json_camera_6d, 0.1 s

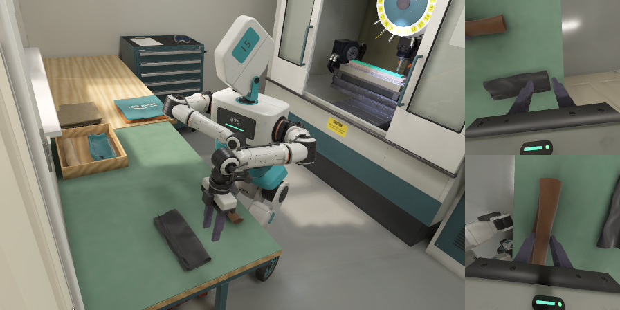R -45 177 1291, -23 88 43, -84 5 -54, 40. L -66 237 990, -18 85 49, 50 51 -70, 50. Base. Camera 837, 8 -85 -51
{"right": {"position": [-0.045, 0.177, 1.291], "rotation": [0.497, 0.481, -0.722, -0.837, 0.048, -0.545], "gripper": 0.040}, "left": {"position": [-0.066, 0.237, 0.990], "rotation": [0.845, -0.123, 0.520, 0.504, 0.509, -0.698], "gripper": 0.050}, "base": [0.000, 0.000, 0.000]}

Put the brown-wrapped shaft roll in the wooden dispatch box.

{"right": {"position": [-0.045, 0.177, 1.290], "rotation": [0.497, 0.480, -0.723, -0.837, 0.048, -0.545], "gripper": 0.033}, "left": {"position": [-0.067, 0.237, 0.990], "rotation": [0.845, -0.123, 0.520, 0.503, 0.509, -0.698], "gripper": 0.050}, "base": [0.000, 0.000, 0.000]}
